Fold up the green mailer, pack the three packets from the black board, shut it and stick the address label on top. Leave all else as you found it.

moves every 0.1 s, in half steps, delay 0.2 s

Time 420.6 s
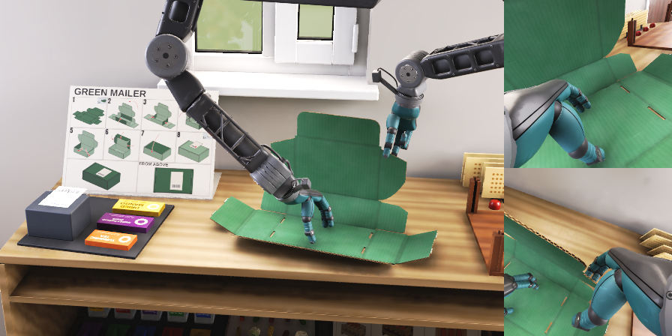C523 R581667670471587461525546585068t515506624i524588626m506589625r490540566e656574617 L543713661531594486452503412073t515497624i524410626m506409625r490460566e453609672

R518506548496500499500 Lt499499500
R533510584494498500500
R533514584493498499500i499500500
R533522584493500499500
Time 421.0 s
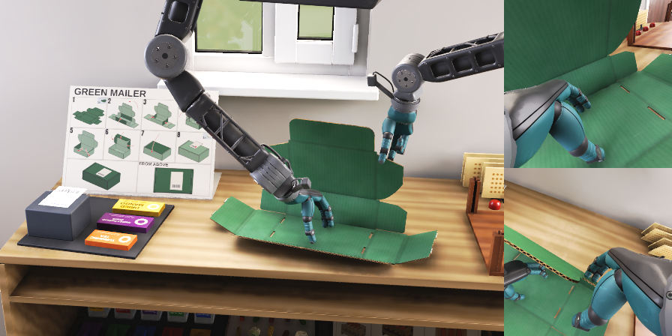C523 R579667664471588462526546585067t515505624i524586626m506588625r490540566e655573615 L542713661531594486452503412073t515497625i524410626m506409625r490460566e453609672

R530530581494500500500i500501500 Lm499500501
R532536580496500499500 Lt499499500
R529534571496500499500
R519522543
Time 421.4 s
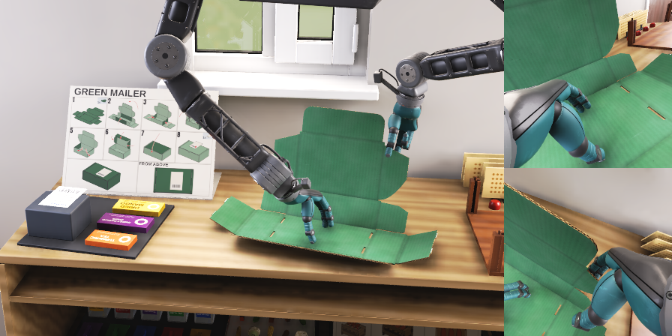C523 R586671683471586457525550583067t515506624i523587626m506588625r490540566e654582623 L542713661531594486452503412073t515497625i524410626m506409625r490460566e453609672

hold
R500500500i500501500
hold
L497510500
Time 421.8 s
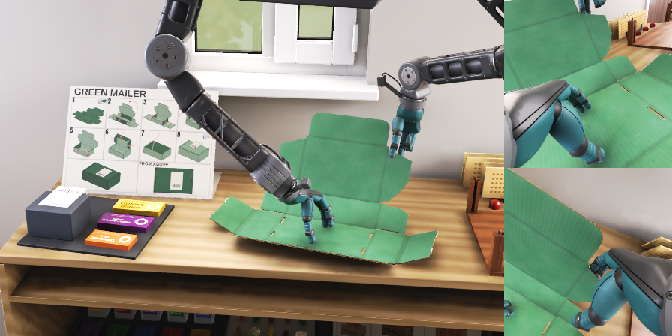C523 R590676692472585455525551582068t515506624i524588626m506588625r490540566e652588628 L542713661531594486452503412073t515497624i524410626m506409625r490460566e453609672

L497496500
L493478502
Ri500499500 L462460511t501500500
L424456519500500500500t501501500m500500499
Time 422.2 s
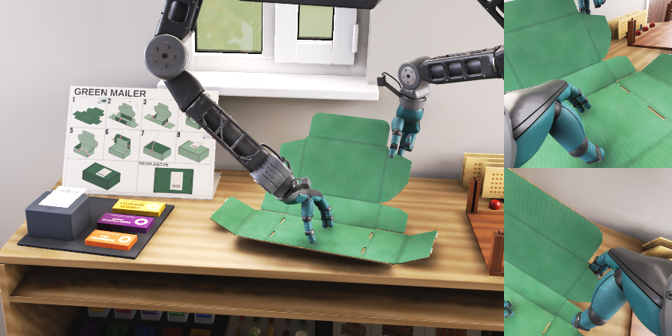C523 R590676692472585456525551582068t515506624i524589626m506588625r490540566e652588628 L542713661531594486452503412073t515497625i524410626m506409626r490460566e452608672

L400474527503500500500m501500499
L397494529
L395504529501500499500
L395508527501500499500
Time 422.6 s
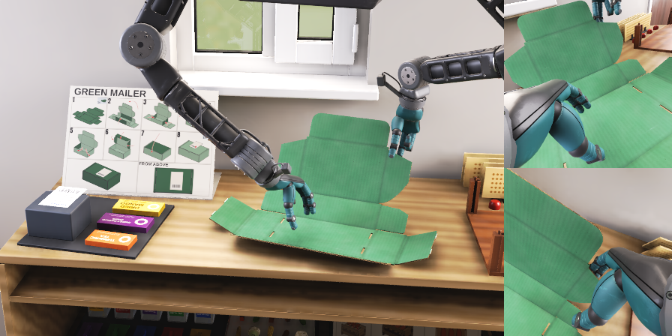C523 R590676692472585456525551582068t515506624i524588626m506588625r490540566e652588628 L528705665531594486451503413072t515497625i524410626m506409626r490460566e437602674

L403528526
L420546523501500499500
L454540514
L485526505
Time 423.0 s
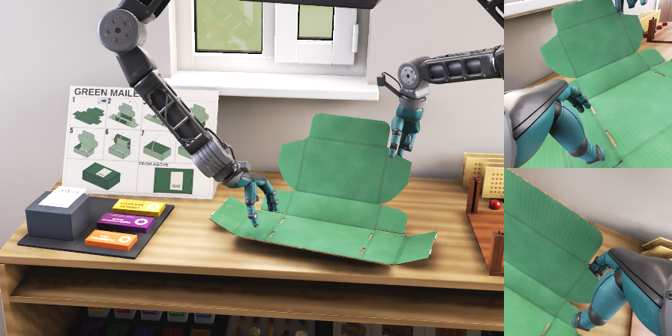C523 R590676692472585456525551582068t515506624i524588626m506588625r490540566e652588628 L506708671531594487452504413073t515497625i524410626m507409625r490460566e426596683

L501520499
L501524499
hold
hold
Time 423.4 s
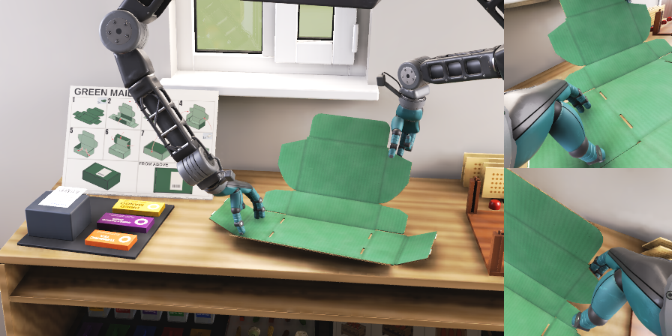C523 R590676693472585456525551582068t515506624i524588626m506588625r490540566e652588628 L500713673532594487451504413074t516498624i524410626m507409625r490460566e427597685

Lt497498500m499500501
Lm498500501
R501496490e509492503
R489478459503500500500 L504522496503498500500t496498501
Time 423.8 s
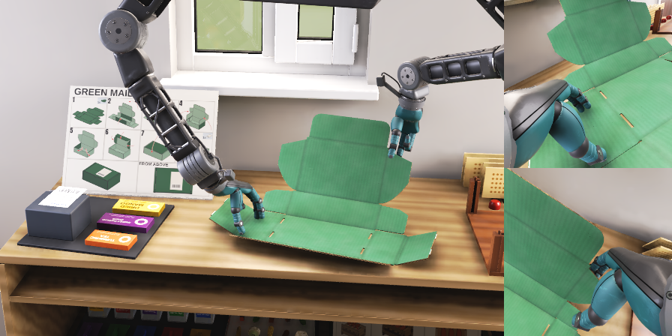C523 R589676693472585456525551582068t515506624i524588626m506588625r490540566e652588628 L500713673531594486451503413074t517498624i524410626m507409624r490460566e427597685

R477462426504502501500 L503522497500498500500
R469460405504502501500 Lt496497501m498500502
R466466402506502500500
R464476399504500501500i499499500 Lt496497500
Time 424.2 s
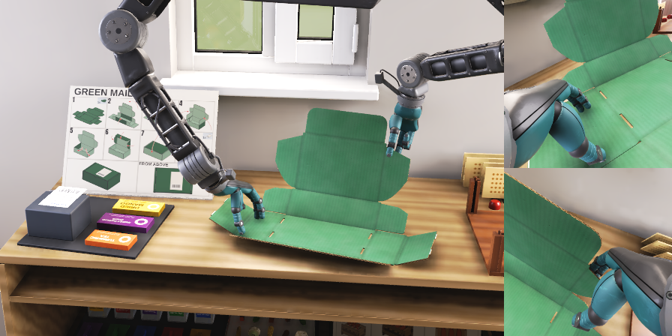C523 R587672684471586458526550583068t515506624i524589626m506588625r490540566e654582624 L500713673531594485451502413074t516498624i524410626m507409624r490460566e427597685

R464486399 L501522496
R464498399494500503500 Lm497500503
R464510402486498503500i500498500
R467524413477496503500 Lt496497500
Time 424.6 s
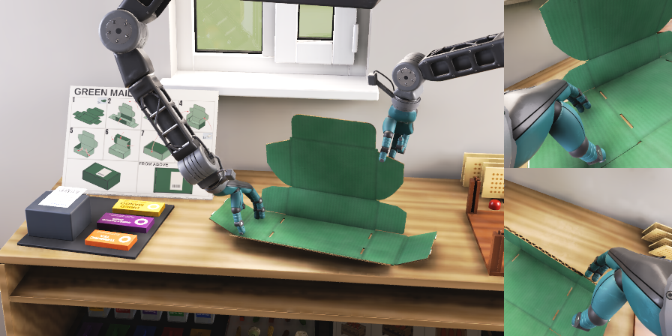C523 R578666661470587460526547584069t515506624i523589625m506589625r490540566e655572615 L500713673531594485452503413074t516498624i524410626m507409624r490460566e427597685

R471538431472496504500m500498500 Lt496496500
R485552478470498505500i501500500
R495560526470498505500i500501500
R494558558475498503500
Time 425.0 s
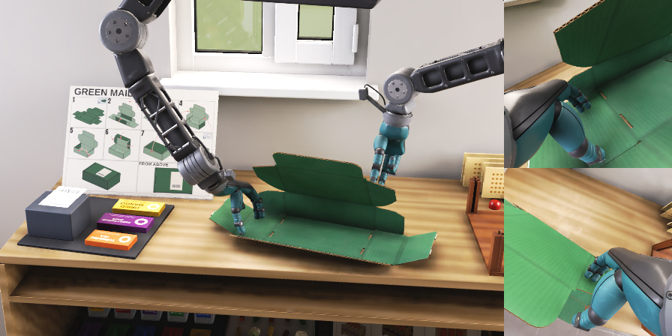C523 R570672643469578445522562575067t515506624i524587625m506587625r490540566e651574610 L500713673531594486452503412073t515497624i524410626m506409625r490460566e427597685

R487552565479498499500e459580546 Lm498501502
R482542554486498495500m501502501
R476534540491500495500
R472526526497500494500
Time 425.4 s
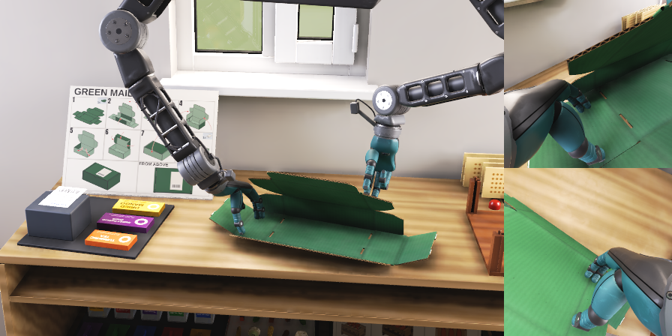C523 R568684655469567432521574564067t515506624i523588625m506586625r490540566e643590618 L500713673531594487452504412073t515498624i524410626m506409625r490460566e427597685

R474524522503500494500m500503500
R475522512507500493500 Lt496496501
R477522501511500491500 Lm498501501
R484520485517500491500m500503500
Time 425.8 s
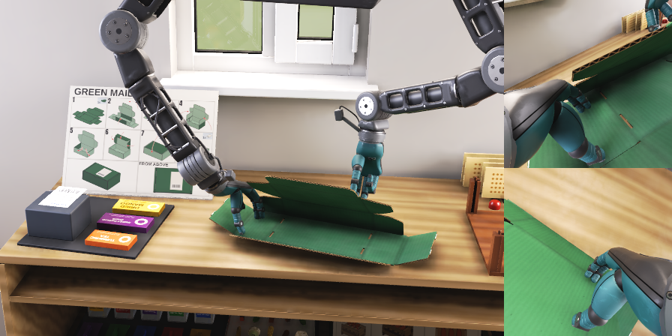C523 R562690661472568432524574563067t515506624i523588625m506587625r490540566e633599623 L500713673532594487452504412074t515498624i524410626m506409625r490460566e427597685

R488518475521500492500 Lm498501501
R491518475520500494500m501504501 Lt496496500
R494516478517500494500m501505501
R495516482514500494500
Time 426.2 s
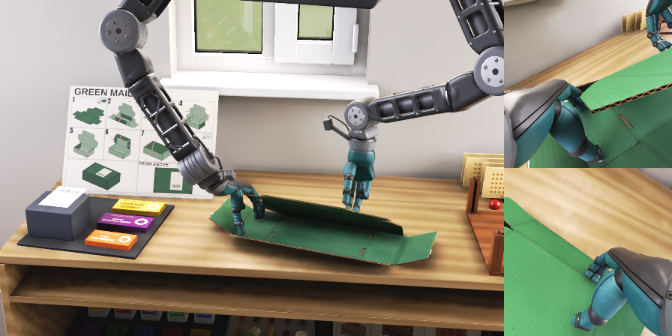C523 R558694658477577441529563572067t515506624i523588625m506586625r490540566e629600620 L500713673531594486452503413073t515497625i524410626m506409625r490460566e427597685

R495518482513500495500
R495520479511500497500m501506501
R495520476510500498500i501501500m501508501
R495518479504500498500 Lm498502502
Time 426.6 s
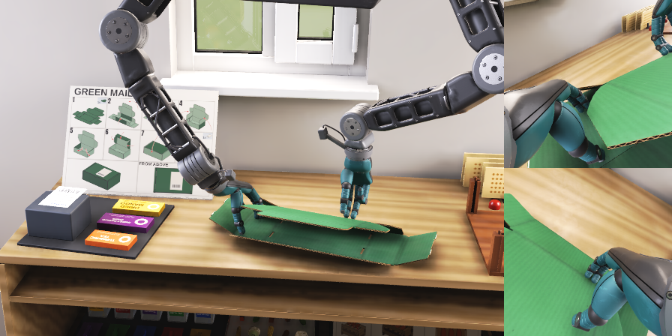C523 R557697656481585451532553579065t515506624i523587625m506585625r490540566e626599616 L500713673531594486452503412073t515497625i524410626m506409625r490460566e427597685

Ri501502500m502509502 Lt496495500
Rm502510502
hold
Rm502512502
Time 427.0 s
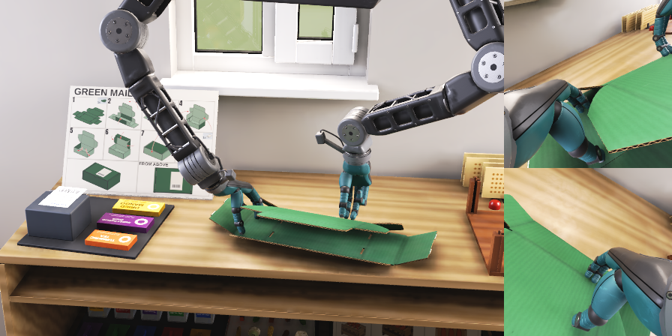C523 R557698655482588456533547582066t515506624i523587625m506585624r490540566e625598613 L500713673531594486452503412074t515498624i524410626m506409625r490460566e427597685

R497518483m502512503
R497520483i501502501m502513503 Lt496494500
R497524483m502514503
R497526480m502515503
R495526479 Lt496493500
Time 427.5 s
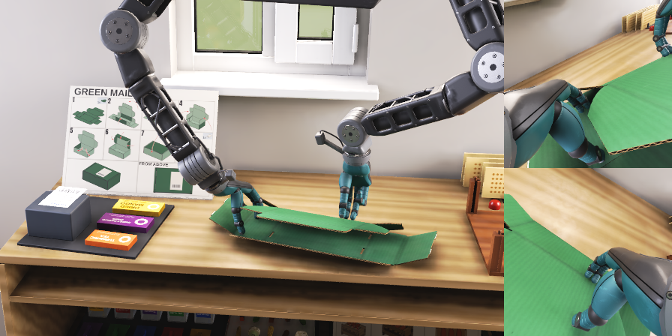C523 R557698655483589457534547582065t515506624i523587625m506584624r490540566e625598613 L500713673531594486452503412074t515498624i524410626m506409625r490460566e427597685

Ri502505500m503518502
Rm503519502
Rm503520502
R497526480i502505500m503521502 Lt497492501
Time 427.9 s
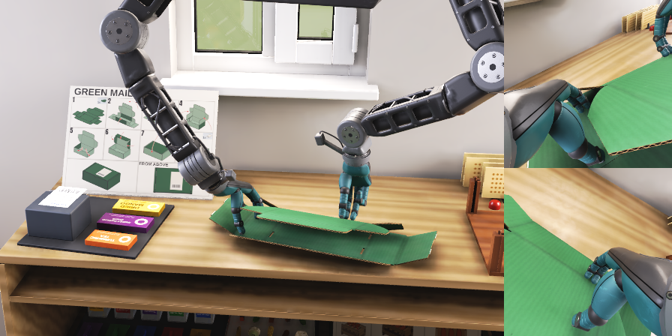C523 R557698655483589458534545582064t515506624i523586625m506583624r490540566e624598613 L500713673531594487452504412074t515498624i524410626m506409625r490460566e427597685

Ri501503500m504522503
Ri500502500
Rm504523503
Ri499498500 Lt497492501m499501502
R497528477i499497500m504524503
R495534476 Lt497491501
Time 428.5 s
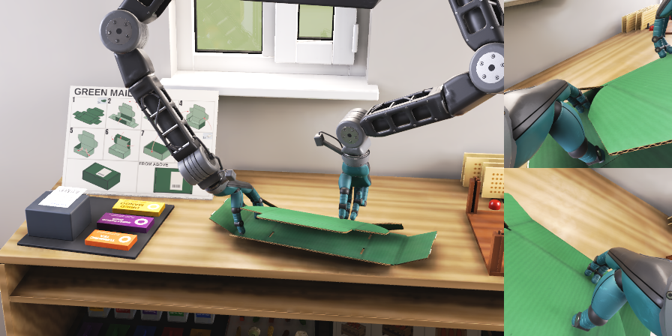C523 R557699655484589457534546582067t515506624i525591625m506583623r490540566e624598613 L500713673531594486452503412074t515498624i524410626m506409625r490460566e427597685

Ri499497500m504525503 Lm499501501
hold
Ri499498500m505527502 Lt497491500
Rm505528502
Ri499497501m505529502
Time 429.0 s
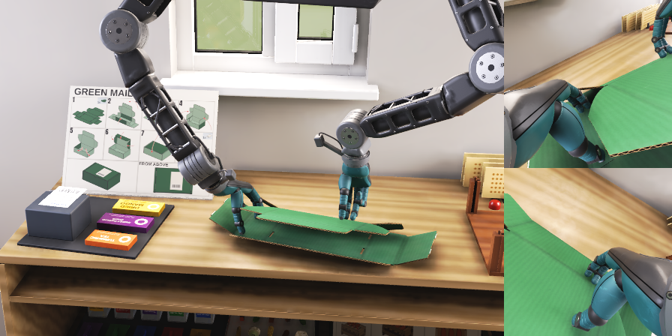C523 R557699656484589458534545583065t515506624i524589625m506581623r490540566e624598613 L500713673531594486452503412073t515498625i524410626m506409625r490460566e427597685

Ri498497501 Lm499502502
Rm505529502
Ri498496501m505529502
Rm506530502
R497534475i498495501
Rm506530501 Lt497491500m499503502
R495536473i498495501
Ri498494501m507531501
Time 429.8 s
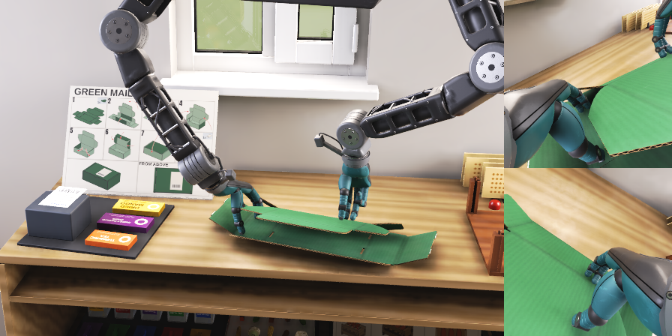C523 R557699656483590459534544583065t515506624i524590625m505582623r490540566e624598613 L500713673531594486452503412073t515497624i524410626m506409625r490460566e427597685

hold
Rm507532501
hold
Ri498493500m508532500
Rm508533500
Lt497490501m499503503
Ri498492501
R494532472m509534500
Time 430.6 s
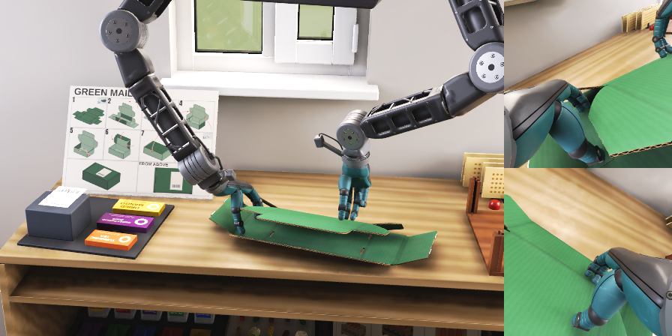C523 R557699655483590460535544583065t515506624i524589625m506582622r490540566e623598613 L500713673531594486452503412074t515498624i524410626m506409625r490460566e427597685

R492528468
R492530468
R492534468i497489501 Lt497489500
R491536466i497487501 Lm499502502
R492536465
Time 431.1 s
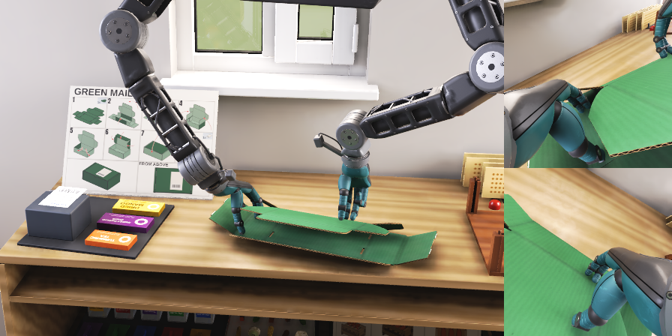C523 R556699655484590459535544583068t515506624i524592625m506585622r490540566e623598612 L500713673531594487452504412074t515498625i524410626m506409626r490460566e427597685

R492536465i497486501m509530500 Lm499502501
Ri497484501m509529501
hold
Ri497482500m509528501 Lt498489500
